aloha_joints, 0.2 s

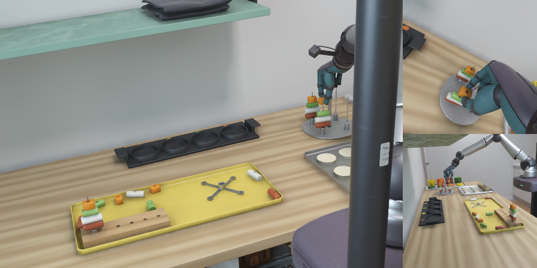R joints 46 49 34 73 -15 30 -9, 681 -227 943, 3 10 -99, 99 -15 1, 6, tips 15 32 124, 16 61 126, 7 44 68, -10 41 60, -22 40 55. Torso joints 637. Base. Camera -553 526 1498, 87 -26 -41, -32 -94 -9
[0.803, 0.848, 0.598, 1.265, -0.259, 0.516, -0.151, 0.06, 0.015, 0.032, 0.124, 0.016, 0.061, 0.126, 0.007, 0.044, 0.068, -0.010, 0.041, 0.060, -0.022, 0.040, 0.055, 0.637, 0.000, 0.000, 0.000]

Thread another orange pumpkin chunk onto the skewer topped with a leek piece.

[0.799, 0.879, 0.585, 1.282, -0.266, 0.468, -0.157, 0.00, 0.016, 0.035, 0.124, 0.016, 0.056, 0.124, 0.006, 0.044, 0.068, -0.010, 0.041, 0.061, -0.021, 0.040, 0.055, 0.637, 0.000, 0.000, 0.000]
